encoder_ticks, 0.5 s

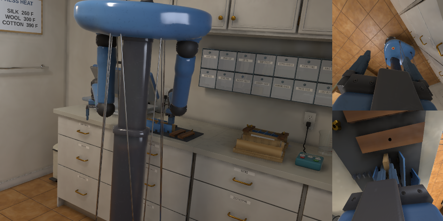R joints -12 13 89 0 -102 126, 507 -121 50, 0 0 -100, -91 40 0, 11. L joints 30 -14 127 0 -113 -15, 300 343 92, 0 0 -100, 26 -97 0, 94. Torso joints 824. Base. Camera -1530 -348 591, 97 13 -21, 15 -99 9
1906,2198,3059,2050,888,3485,11,2390,1886,3491,2048,766,1877,94,824,0,0,2048

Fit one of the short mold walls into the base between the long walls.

1918,2200,3146,2051,808,3491,0,2389,1886,3492,2048,766,1877,94,824,0,0,2048
